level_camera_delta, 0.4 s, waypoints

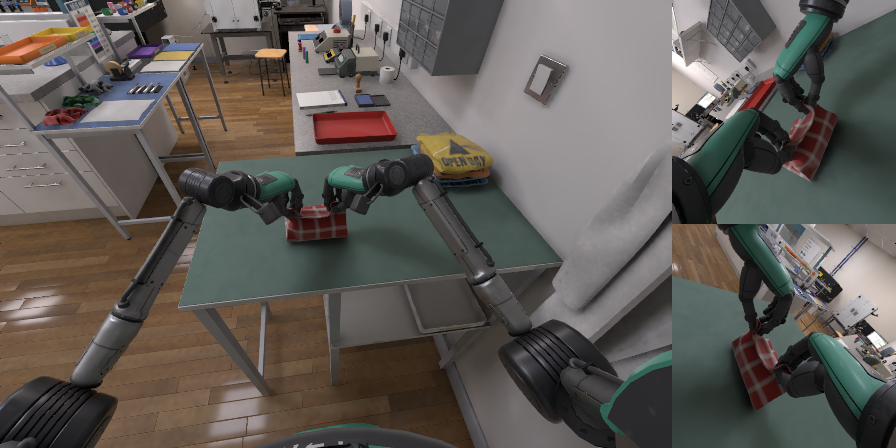R -1 425 456, -19 97 16, -73 -25 63, 0, tips 16 43 123, 22 56 126, 4 54 124, -13 49 122, -28 51 109. L -97 421 437, 14 97 21, -54 25 -80, 0, tips 16 -42 123, 22 -57 125, 5 -56 125, -13 -51 122, -28 -54 109. Base. Head -8 45. Camera 1422, 0 73 69, 100 0 0

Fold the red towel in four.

R496509528492497489500t502522489i497484494m501494497r500500500l500500500 L493509526490503508500t502477489i499513494m500509496r500500500 B500500500
